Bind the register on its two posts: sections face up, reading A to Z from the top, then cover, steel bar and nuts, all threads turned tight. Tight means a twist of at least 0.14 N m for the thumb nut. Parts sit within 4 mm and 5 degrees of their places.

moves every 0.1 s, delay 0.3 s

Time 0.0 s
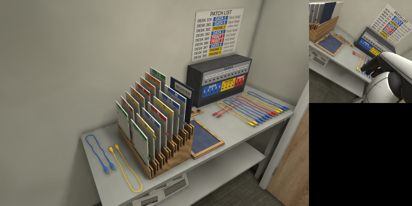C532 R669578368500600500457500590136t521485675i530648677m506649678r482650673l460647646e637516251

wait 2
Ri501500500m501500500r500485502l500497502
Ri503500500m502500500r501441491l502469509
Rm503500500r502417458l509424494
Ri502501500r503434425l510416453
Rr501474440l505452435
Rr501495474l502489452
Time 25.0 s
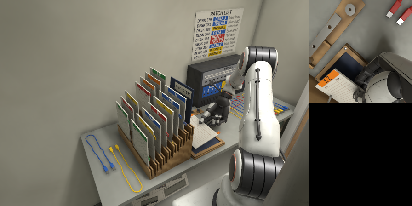C532 R562658451423523441521597510002t520554676i534577678m508578678r486561579l469559572e584553398

Rt500498500i500503500m500504500
Rt500499500m500504500
hold
Rm500504500
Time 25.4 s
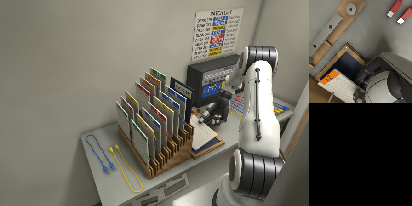C532 R562658450423523441521597510008t521551676i534581678m508580677r486561579l469559572e584553398

hold
Rm501504501
Rr501500500l499500500
hold
Rm500503501
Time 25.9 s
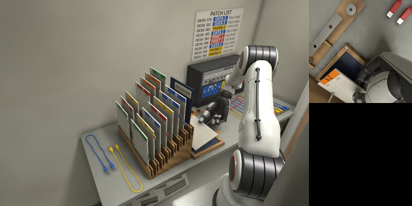C532 R562658450423524441522597511009t521551676i534582678m508581677r486561579l469559572e584552398

Ri500499500m500503501r499500500l501500500
hold
R500501498
hold
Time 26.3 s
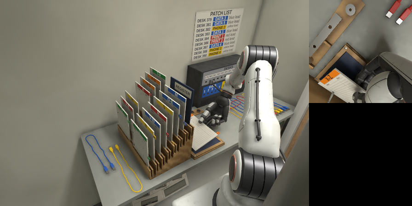C532 R562658450423524441522597511010t521551676i534582678m508582678r487561579l468559572e584552398

Ri500498499
hold
Rm500502500
R500501499
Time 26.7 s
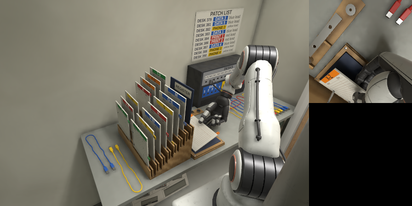C532 R562658450423524441522597511010t521551676i534582678m508582678r486560579l468559572e584552398

R503503501502500497500
R508505503504500492500
R512505505506500489500
R516505507506500489500m499501501
R519501509505500490500i499499500
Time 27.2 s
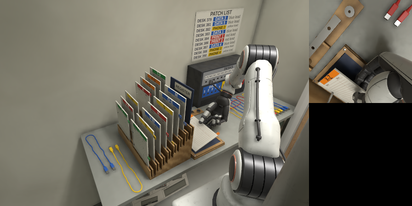C532 R563659451424529442526596513010t521551676i534582678m508583677r486560579l468559572e584552397

R520495509504500493500
R514482506503500495500i500502500m501500500r500499502l501499502
R503470499502500496500t500499500r500496504l501497504
R492457491504499494500r500498508l501497508
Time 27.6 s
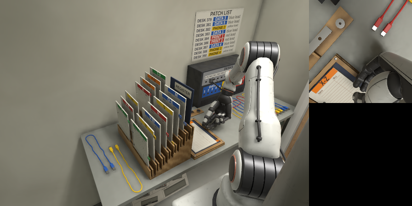C532 R571661455429544445540589520009t521551676i534580678m507583678r486560579l468559572e582549395

R484447484506499491500t501499501r500499506l500499505
R479441480507500489500r500500504l501500503
R478440479507500489500r500500503l501500502
R477438479507499489500m501500500r500500503l501500502
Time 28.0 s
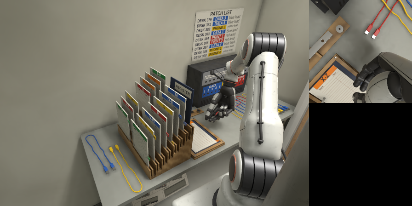C532 R571647454433553448547584525011t521551676i534583678m508583678r486557586l469556579e580541388

R476437478507499489500r500500503l500500502
R475437478507499488500r500500503l500500502
R475438477507499488500r500500503l500500502
R472438476508499487500l501500502
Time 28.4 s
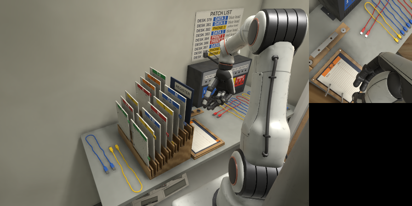C532 R563622446444570456561571535012t521550677i534583678m509583678r486557590l470556581e570523364

R469442474508499486500l501499501
R465449473508499486500l501499501
R462455472509499485500
R462464472509499485500
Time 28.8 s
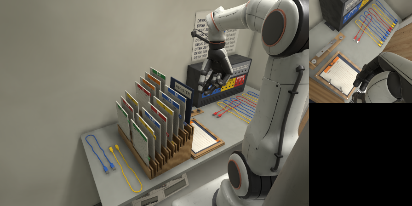C532 R552596436459585467573552544011t522550677i534583678m509583678r486557594l470556584e564516338

R462471473509499486500
R462476474509499486500
R462482474508500485500
R462489475508500486500
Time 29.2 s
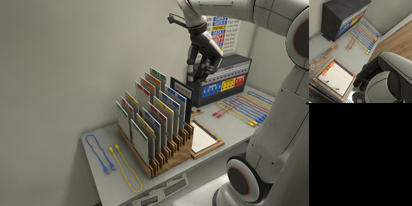C532 R538579425481597483583526550011t522550677i534583678m509583678r486557594l470555585e567516322

R461493475508500486500
R459499473508500485500
R456508470509500483500
R457519469510500483500
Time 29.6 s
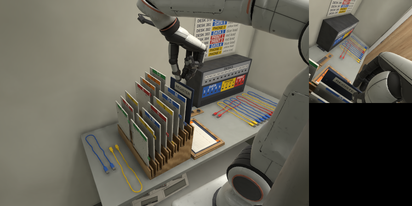C532 R523571414503600499585498552011t522550677i534583678m509583678r486557594l470555585e571516322

R463532472509500485500
R471542476507500487500
R479547482505500490500
R487545487503500494500
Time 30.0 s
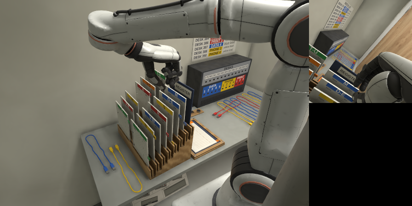C532 R507576402527595516581468549011t522550677i534583678m509583678r486557594l470555585e561515330

R493536491501500497500
R497526494500500499500
R500513497
hold
